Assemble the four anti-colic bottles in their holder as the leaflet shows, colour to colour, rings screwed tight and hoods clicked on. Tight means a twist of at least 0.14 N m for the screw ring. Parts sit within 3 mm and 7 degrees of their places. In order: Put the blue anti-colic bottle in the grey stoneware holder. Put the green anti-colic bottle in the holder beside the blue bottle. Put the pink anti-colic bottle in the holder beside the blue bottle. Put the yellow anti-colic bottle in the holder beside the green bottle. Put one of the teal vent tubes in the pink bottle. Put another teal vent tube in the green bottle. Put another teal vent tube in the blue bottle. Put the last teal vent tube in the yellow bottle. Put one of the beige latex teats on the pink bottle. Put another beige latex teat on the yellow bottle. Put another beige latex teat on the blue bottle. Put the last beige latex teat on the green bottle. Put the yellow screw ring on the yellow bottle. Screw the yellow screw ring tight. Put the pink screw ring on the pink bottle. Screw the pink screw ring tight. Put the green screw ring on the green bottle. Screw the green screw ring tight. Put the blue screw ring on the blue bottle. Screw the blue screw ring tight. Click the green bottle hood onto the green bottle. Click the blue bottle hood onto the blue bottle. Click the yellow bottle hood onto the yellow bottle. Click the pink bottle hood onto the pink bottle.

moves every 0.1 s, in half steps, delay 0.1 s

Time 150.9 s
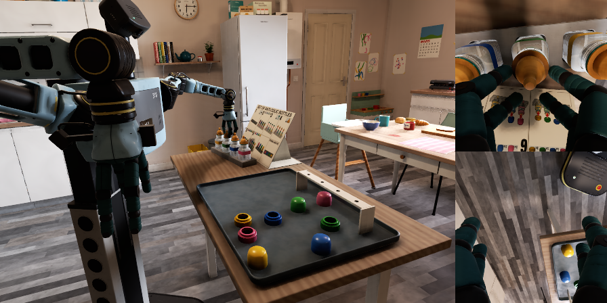C517 R460551350500600500484500599112t519434631i519566631m481566631r481434631e384497358 L501593635500600500460500592044t518529631i519469631m481477630r481523630e437517597

Lr500504501
hold
L500484500
L500458500r500501500
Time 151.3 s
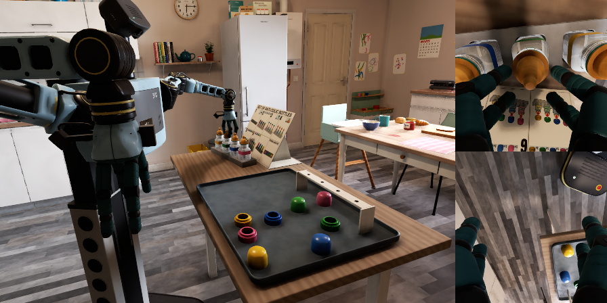C517 R460551350500600500484500599112t519434631i519566631m481566631r481434631e384497358 L501592635500600500460500592043t518529631i519470631m481472631r481528631e437517597

L499432487500502500500t500506499i500494499m500493500r500507500
L498416462500506500500t500506500i500494500
L501422423500514500500i500495500e458480495
L503444382500520500500e455484494
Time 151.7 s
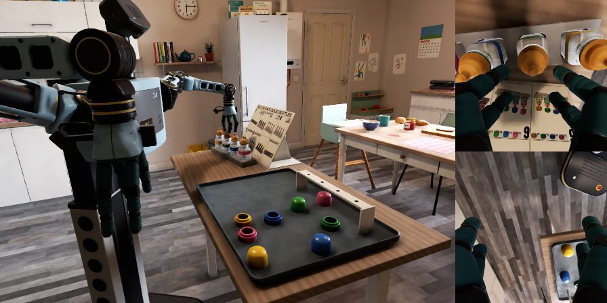C517 R460551350500600499484501599112t519434631i519566631m481566631r481434631e384497358 L501582632500600500461500592052t518534631i519466631m481467631r481533631e433514596

L505474354498524501500
L507500336498528501500
L507516329498532501500
L505524326497534499500
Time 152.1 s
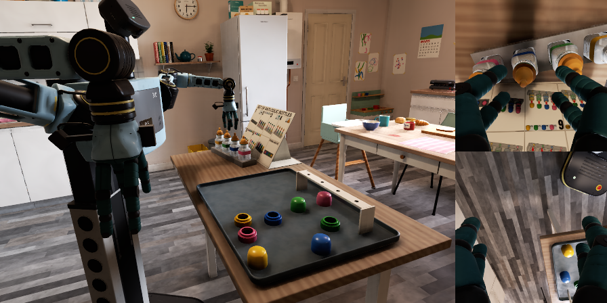C517 R460551350500600499484501599112t519434631i519566631m481566631r481434631e384497358 L502578609500600501474499597054t518535631i519465631m481465631r481535631e427511595

L505528326496536500500e511506503
L505528326496538500500e529514506
L505528326497540502500e547522510
L506530328498542501500
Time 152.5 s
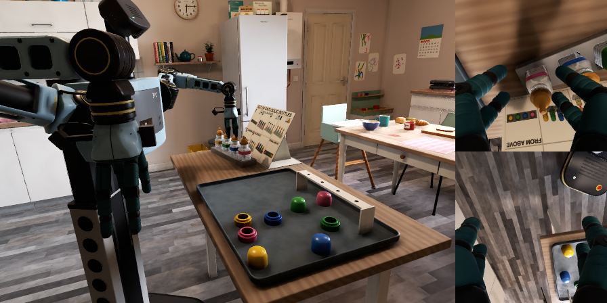C517 R460551350500600500484501599112t519434631i519566631m481566631r481434631e384497358 L503582581500600501494499600054t518535631i519465631m481465631r481535631e431513596

L506530328498544501500
L505530326497544499500
L505528326497544499500
L505528326497544499500
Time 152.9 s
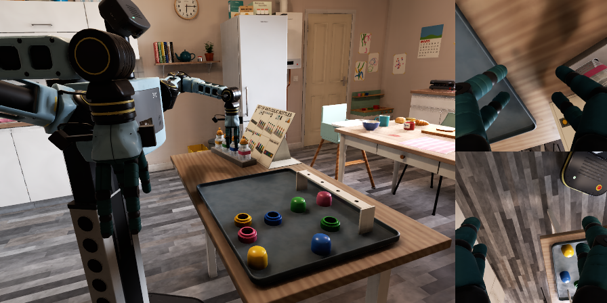C517 R460551350500600500484501599112t519434631i519566631m481566631r481434631e384497358 L504587553500600501518499598054t518535631i519465631m481465631r481535631e446519596

L505528326497544499500
L506528328497544499500
L506528328497542499500e647586422
L505528329497542499500e641578400
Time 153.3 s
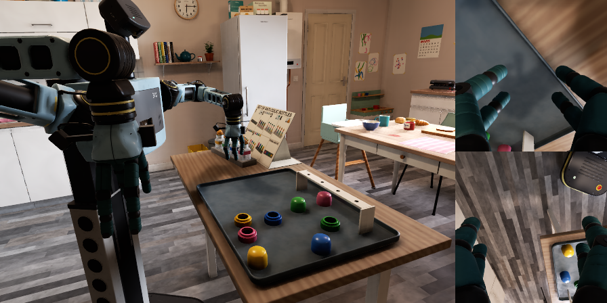C517 R460551350500600499484501599112t519434631i519566631m481566631r481434631e384497358 L505592525500600501542499591054t518535631i519465631m481465631r481535631e470534588

L505528329497540499500
L505526329499540498500
L505526329499538498500
L506526330499538498500
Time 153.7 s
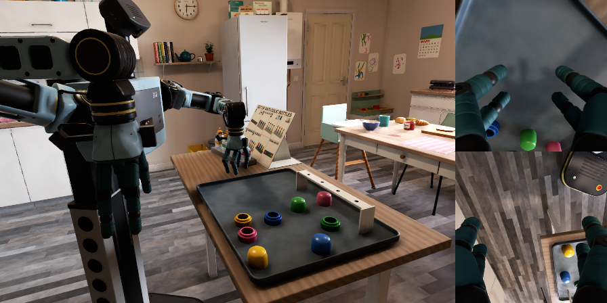C517 R460551350500600499484501599112t519434631i519566631m481566631r481434631e384497358 L506597496499600501561500579054t518535631i519465631m481465631r481535631e490545567

L504528331497534499500
L504528331497532499500
L504530336497530499500
L506532344498526497500
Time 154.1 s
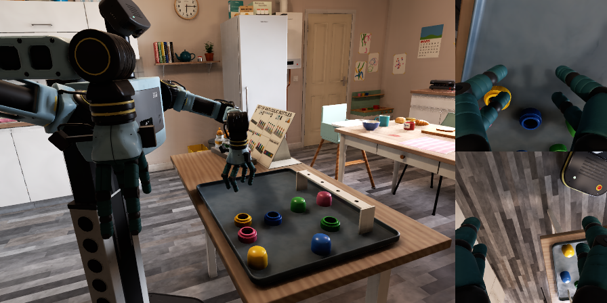C517 R460552350500600500484501599112t519434631i519566631m481566631r481434631e384497358 L507601468499600501576500566054t518535631i519465631m481465631r481535631e500551541

L505540372498520497500
L503548417
L501544458496506498500
L501530486
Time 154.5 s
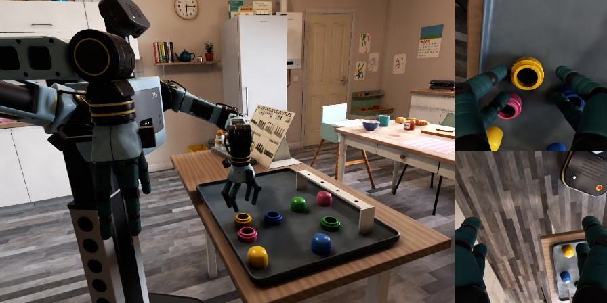C517 R460552349500600500484500599112t519434631i519566631m481566631r481434631e384497358 L508608448499600501582500557054t518535631i519465631m481465631r481535631e500553524

hold
hold
hold
L499500503
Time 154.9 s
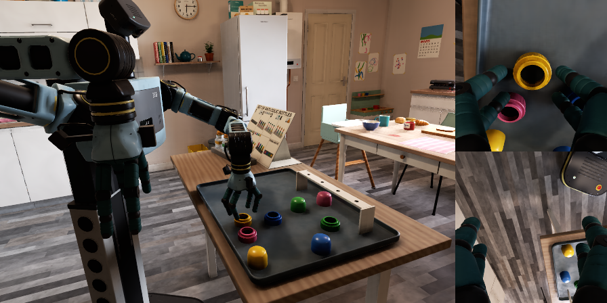C517 R460551350500600500484500599112t519434631i519566631m481566631r481434631e384497358 L508611447500600500583500556054t518535631i519465631m481465631r481535631e499554523

hold
hold
L499500505
L500500507
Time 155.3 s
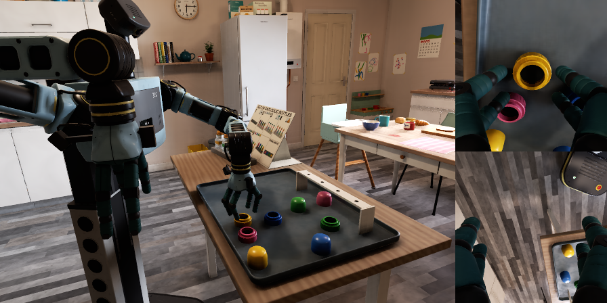C517 R460552350500600500484500599112t519434631i519566631m481566631r481434631e384497358 L508611447500600500583500556054t518535631i519465631m481465631r481535631e499554524

hold
hold
hold
L497520502
L497540502
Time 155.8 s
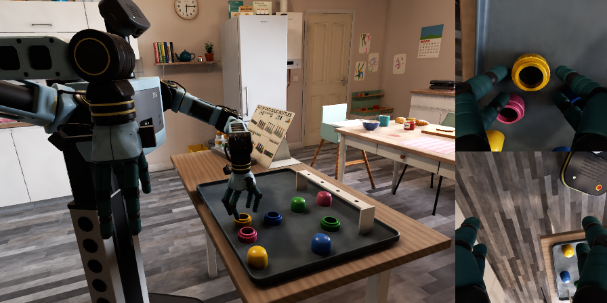C517 R460552350500600500484500599112t519434631i519566631m481566631r481434631e384497358 L508611448500600500583500557054t518535631i519465631m481465631r481535631e499554524

L497548502
L498542504
L498526504
L498512504500500500500
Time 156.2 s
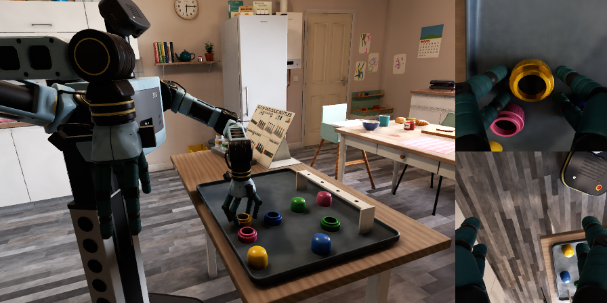C517 R460552350500600500484500599112t519434631i519566631m481566631r481434631e384497358 L508618448500600500583500556054t518535631i519465631m481465631r481535631e498556524

hold
Lt500494500i500506500m500506501r500494500
Lt500488500i500512500m500512501r500488500
Lt500488500i500512500m500512500r500488500
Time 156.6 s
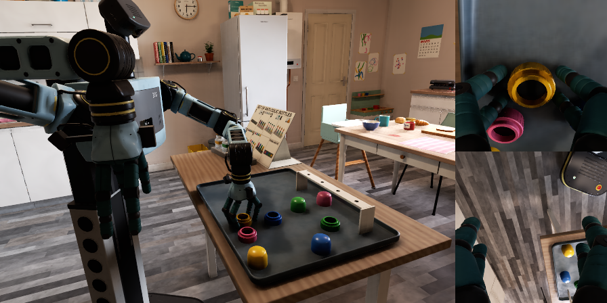C517 R460552350500600500484500599112t519434631i519566631m481566631r481434631e384497358 L508619448500600500583500556049t518532632i519467631m481468631r481532631e498557524

Lt500491500
Lt500497498i500505498m500506498r500495498
Lt500493497i500512496m500513496r500489496
Lt500490496i500517494m500518494r500484495
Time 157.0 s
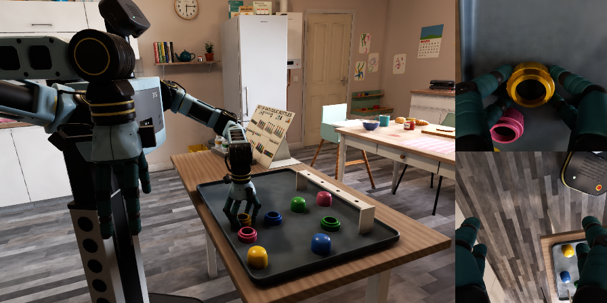C517 R460552350500600500484500599112t519434631i519566631m481566631r481434631e384497358 L508619448500600500583500556039t518527631i519472631m481471632r481528631e498557524

Li500515496m500517495
hold
Lm500515496
Lt500491498
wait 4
L498498501
hold
hold
L498476504
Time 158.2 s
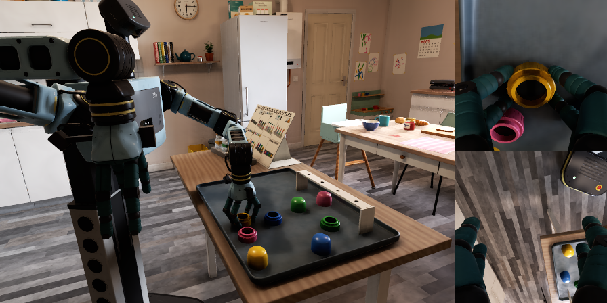C517 R460552350500600500484500599112t519434631i519566631m481566631r481434631e384497358 L508619448500600500583500556037t519527631i519473631m481473631r481527631e498557524

L498452513500498500500
L493438548500488500500
L488436588500478500500
L484446627500464500500e498480624
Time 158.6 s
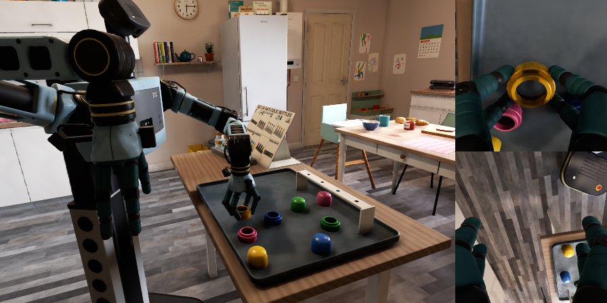C517 R460552349500600500484500599112t519434631i519566631m481566631r481434631e384497358 L507611454500600500579500561037t519527631i519473631m481473631r481527631e499554530

L482456652500456500500
L481464666501448502500
L478466670501444502500
L478468673502438503500
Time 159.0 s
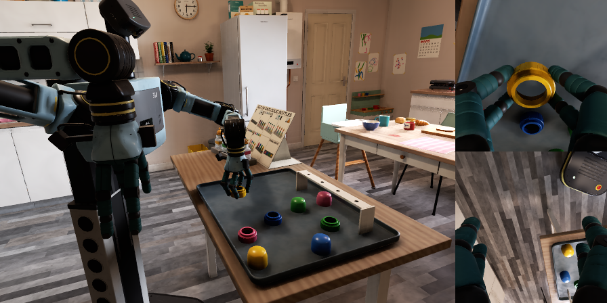C517 R460551350500600500484500599112t519434631i519566631m481566631r481434631e384497358 L505604479501600499560500580037t519527631i519473631m481473631r481527631e495551555

L478468673502434503500
L478468673504430502500
L478468673503428501500
L478468673503426501500
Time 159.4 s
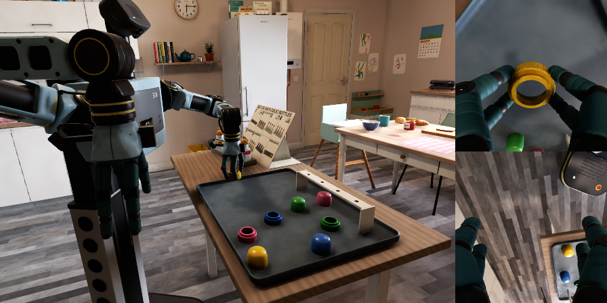C517 R460551350500600500484500599112t519434631i519566631m481566631r481434631e384497358 L502599506500600499526501596037t519527631i519473631m481473631r481527631e479542580

L477468671503422501500
L475468672501420502500
L477466671501420502500
L478466673501418502500e339396526
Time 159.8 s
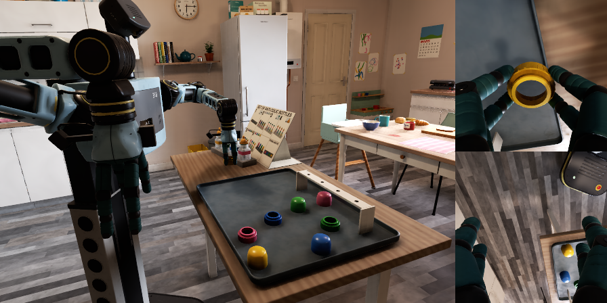C517 R460551350500600500484500599112t519434631i519566631m481566631r481434631e384497358 L498594534500600499483501598037t519527631i519473631m481473631r481527631e454524595

L478464670503418501500
L478466670501418502500
L478466670501420502500
L478466670503420501500e406456478
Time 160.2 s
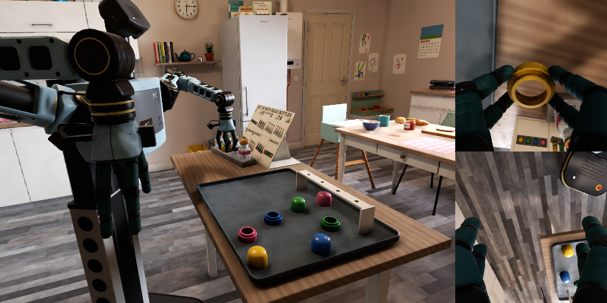C517 R460551350500600500484500599112t519434631i519566631m481566631r481434631e384497358 L496588562500600499440501580037t519527631i519473631m481473631r481527631e431510595

L478468670503420501500e423472480
L477468668502422499500
L476468669502424499500
L477468668503428501500
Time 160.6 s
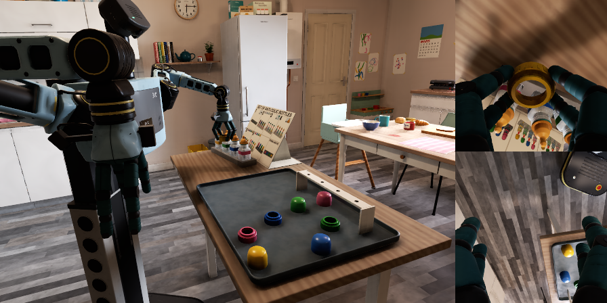C517 R460551350500600500484500599112t519434631i519566631m481566631r481434631e384497358 L493583590500600499412501547037t519527631i519473631m481473631r481527631e419506592

L478468670503430501500e495500499
L480468669503432501500e509504504
L480468669503436501500e522512510
L480468669503440501500e536516514
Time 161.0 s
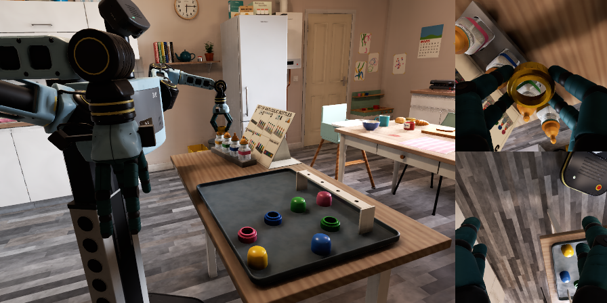C517 R460551350500600500484500599112t519434631i519566631m481566631r481434631e384497358 L490578618500600499400500509037t519527631i519473631m481473631r481527631e420506592

L481470666503444501500
L480484657503452501500
L482502640503460501500
L487526600503472501500
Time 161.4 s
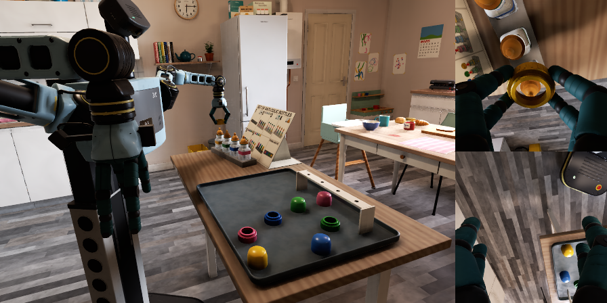C517 R460551350500600500484500599112t519434631i519566631m481566631r481434631e384497358 L487574644500600498402500480037t519527631i519473631m481473631r481527631e429510595

L494542561504482500500
L497536527505490501500
L501522509
hold
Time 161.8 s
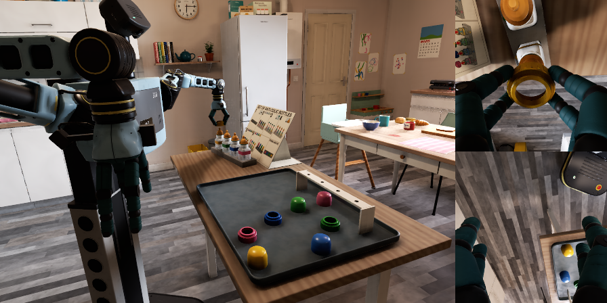C517 R460551350500600500484500599112t519434631i519566631m481566631r481434631e384497358 L486580652500600500404500472037t519527631i519473631m481473631r481527631e435513596

hold
Li501514496m501516496r501484496
Li501514496m501516496r501484496
Li501514496m501516496r501484496
Li501514496m501515495r501484495
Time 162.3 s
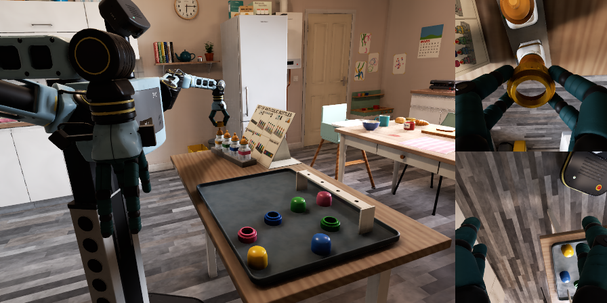C517 R460551350500600500484500599112t519434631i519566631m481566631r481434631e384497358 L486580652500600501404500472037t519527631i519473631m481473631r481527631e435513596

L500500496i501514496m501515495r501484495
Li501514496m501516496r501484496
L500500496i501514496m501516496r501485496
Li501515496m501516496r501485496
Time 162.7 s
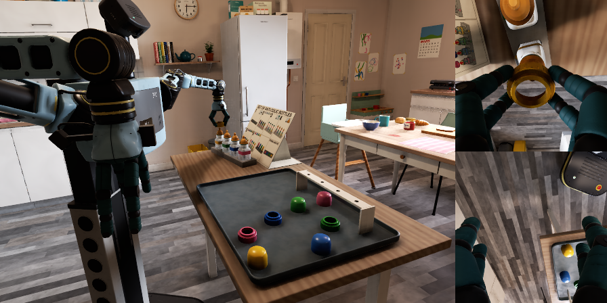C517 R460551350500600500484500599112t519434631i519566631m481566631r481434631e384497358 L486581652500600501404500472037t519526631i519473631m481473631r481527630e435513596

Li501515496m501516496r501485496
L499498498i501514496m501516496r501485496
Li501514496m501516496r501484496
L497510499499500498500i501515496m501516496r501484496
L497532499i501515496m501516496r501485496
L497552499i501515496m501516496r501485496
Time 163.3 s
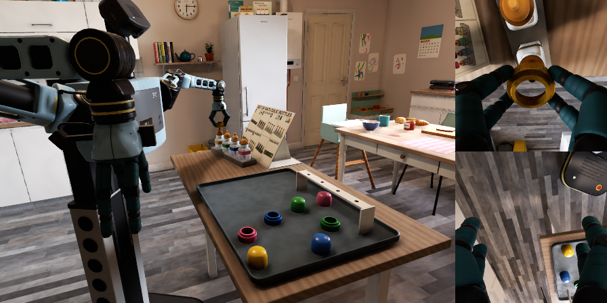C517 R460551350500600500484500599112t519434631i519566631m481566631r481434631e384497358 L486582652500600500404500472037t519526631i519473631m481473631r481527630e435514596

L497562499i502514496m502516496r502484496
L497558499i502514496m502516496r502484496
L497548499500500500500i502515496m502516496r502484496
L499532498i502515496m502516496r502484496
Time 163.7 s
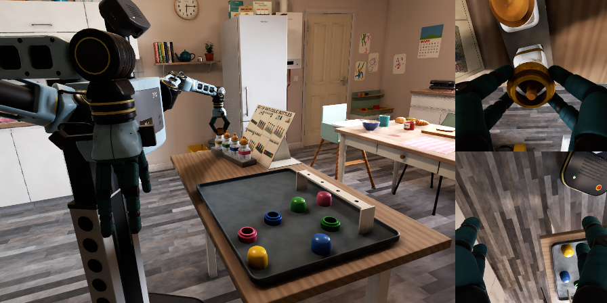C517 R460551350500600500484500599112t519434631i519566631m481566631r481434631e384497358 L486592652500600500404500472037t519526631i519473631m481473631r481527631e437516597

Li502515496m502516496r502484496
L499506498i502515496m502516496r502484496
Li502514496m502516496r502484496
Li502515496m502516496r502484496
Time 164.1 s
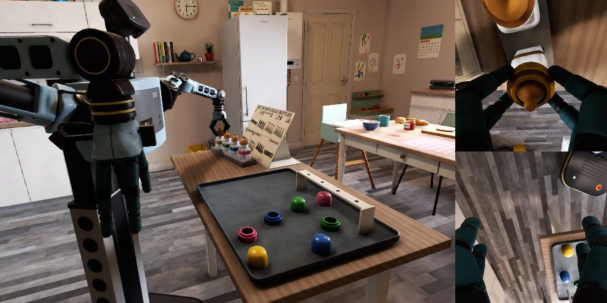C517 R460551350500600500484500599112t519434631i519566631m481566631r481434631e384497358 L486594652500600500404500472037t519526631i519473631m481473631r481527631e437517597

Li502515496m502516496r502484496
L499500498500506500500i502515496m502516496r502484496
L499500498500532500500i502515496m502516496r502484496e499508503
L499500498500562500500t499492498i502515496m502516496r502484495
L499500498500598500500i502515496m502516496r502484495
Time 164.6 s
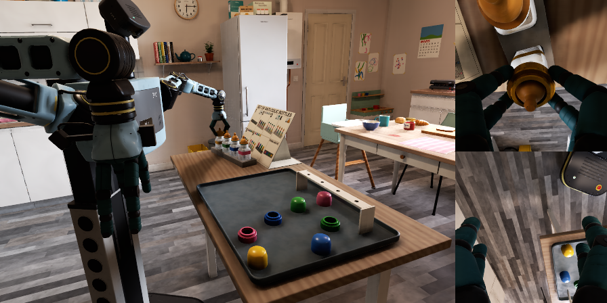C517 R460551350500600500484500599112t519434631i519566631m481566631r481434631e384497358 L486594652500600500401500486037t519526631i519473631m481473631r481527630e437517597

L499500498500624500500i502515496m502516496r502484496
L497500499500640500500i502514496m502516496r502485496
L497500499500646500500i502514496m502516496r502485496e497510502
L500500500500648500500i502514496m502516496r502485496
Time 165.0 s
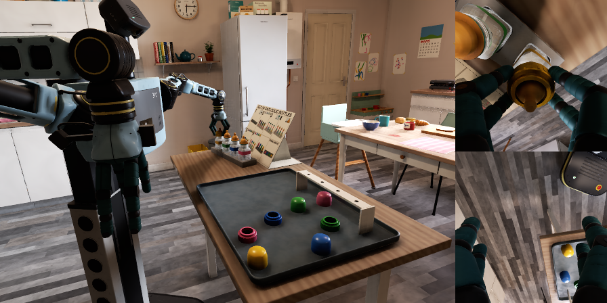C517 R460551350500600500484500599112t519434631i519566631m481566631r481434631e384497358 L486595652500600500417500556037t518527631i519473631m481473631r481527630e437518597

L500500500500648500500i502514496m502516496r502484496
L499500498500650500500i502514496m502516496r502484496
L499500498500650500500i502514496m502516496r502484496
L499500498500650500500i502514496m502516496r502484496e496510500
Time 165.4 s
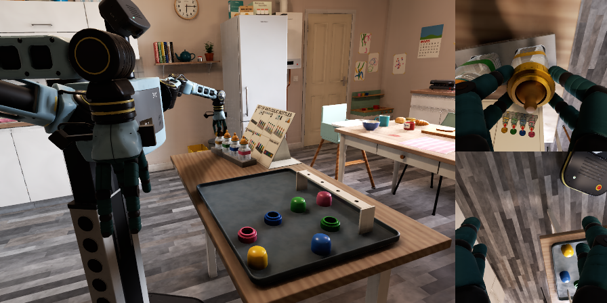C517 R460551350500600500484500599112t519434631i519566631m481566631r481434631e384497358 L486595652500600500487500599037t518527631i519473631m481473631r481527630e436519597

L499500498500648500500i502514496m502516496r502484496
L499500498500648500500i502514496m502516496r502484496
L499500498500648500500i502514496m502516496r502484496
L499500498500650500500i502514496m502516496r502484496
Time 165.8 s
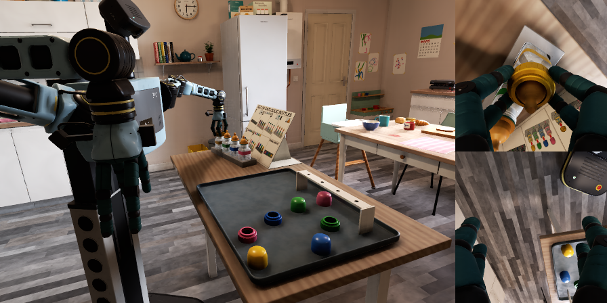C517 R460551350500600500484500599112t519434631i519566631m481566631r481434631e384497358 L486595652500600500565500576037t518527631i519473631m481473631r481527630e436520597

L499500498500650500500i502514496m502516496r502484496
L499500498500650500500i502514496m502515496r502484495e496508500
L499500498500648500500i502514496m502515496r502484495
L499500498500648500500i502514496m502515496r502484495
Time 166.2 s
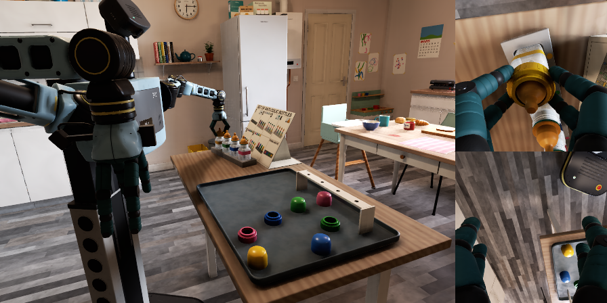C517 R460551350500600500484500599112t519434631i519566631m481566631r481434631e384497358 L486595652500600500600500501037t518527631i519473631m481473631r481527630e436521597

L499500498500648500500i502514496m502516496r502484496
L499500498500650500500i502514496m502516496r502484496
L499500498499650498500i502514496m502516496r502484496e496508500
L499500498499650498500i502514497m502516496r502484496
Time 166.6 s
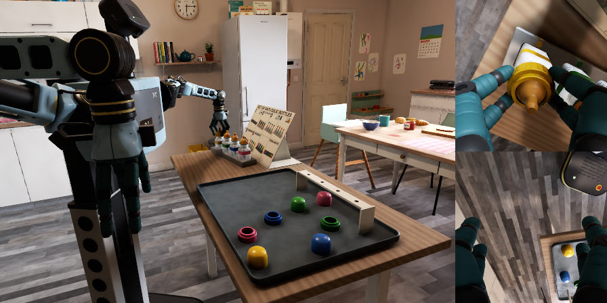C517 R460551350500600500484500599112t519434631i519566631m481566631r481434631e384497358 L486595652500600500567500426037t518527630i519473630m481473631r481527630e435521597

L499500498499644498500i502514497m502516496r502484496
L499500498500622500500i502514497m502516496r502484496
L499500498500594500500t500494499i501511497m501512497r501488497
L499500498500558500500t500498499i500504499m500504499r500496499
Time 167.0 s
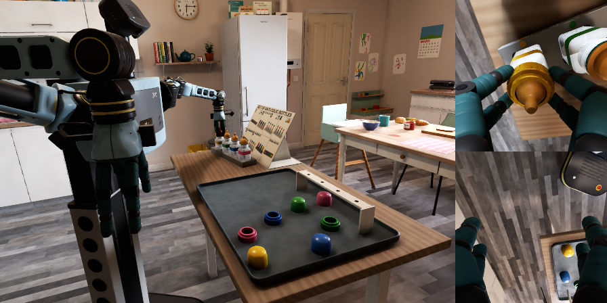C517 R460551350500600500484500599112t519434631i519566631m481566631r481434631e384497358 L486595652500600500502500400038t518527631i519473631m481473631r481527630e435522597

Lt500501500i500499500m500499500r500501500
Lt500503500i500497500m500497500r500503500
Lt500505500i500495500m500495500r500505500
Lt500509500i500492500m500493500r500508500
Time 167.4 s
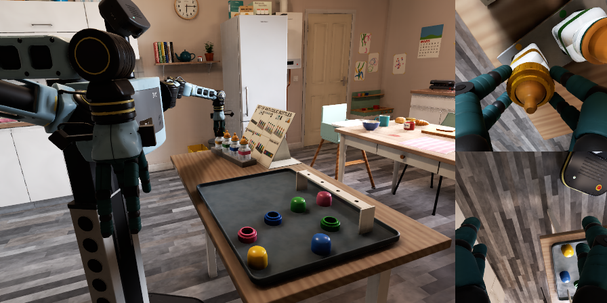C517 R460551350500600500484500599112t519434631i519566631m481566631r481434631e384497358 L486595652500600500489500401044t518530630i519470631m481469631r481530630e435522597

Lt500507500m500493500
Li500496500m500496500
L500498500500496500500t500501500
L500498500500470500500r500500501
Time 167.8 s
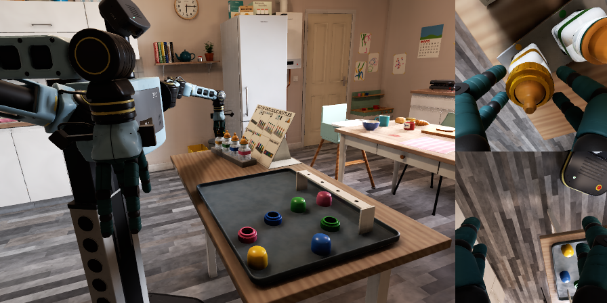C517 R460551350500600500484500599112t519434631i519566631m481566631r481434631e384497358 L486595652500600500490500401056t518536630i519464631m481464631r481536630e435522597

L499498498500438500500t500500501r500500501e498504501
L499498498500402500500
L499498498500376500500
L497498499500362500500
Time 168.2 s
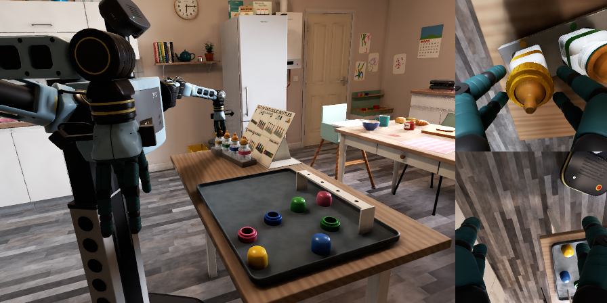C517 R460551350500600500484500599112t519434631i519566631m481566631r481434631e384497358 L486595652500600500535500406056t518536631i519464631m481464631r481536631e435522597

L499498498500356500500
L499498498500354500500e500498500
L499500498500352500500
L499500498501352502500
